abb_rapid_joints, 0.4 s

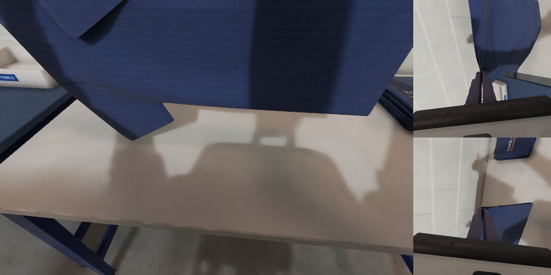R joints 159 39 -100 76 -77 95 -54, 480 -259 515, 79 0 -62, -62 0 -79, 7. L joints -8 135 57 70 113 -87 -72, 480 371 515, 79 0 -62, -62 0 -79, 4. Torso joints 197. Base. Head 6 42. Camera 153 9 373, 74 8 -67, 10 -99 0
T_ROB_R: MoveAbsJ [159.2,38.8,-99.5,75.5,-77.3,94.6,-53.9], vmax, fine, tool0;
T_ROB_R: g_MoveTo 6.9;
T_ROB_L: MoveAbsJ [-7.9,135.1,56.8,70.1,113.2,-87.4,-71.7], vmax, fine, tool0;
T_ROB_L: g_MoveTo 4.4;
Set_torso [197.5];
Set_base [0.0,0.0,0.0];
Set_head [6.0,41.9];

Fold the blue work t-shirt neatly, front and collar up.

T_ROB_R: MoveAbsJ [154.9,42.9,-96.8,83.3,-80.8,93.1,-50.0], vmax, fine, tool0;
T_ROB_R: g_MoveTo 7.7;
T_ROB_L: MoveAbsJ [-8.0,130.8,55.2,78.2,110.9,-83.5,-68.3], vmax, fine, tool0;
T_ROB_L: g_MoveTo 1.5;
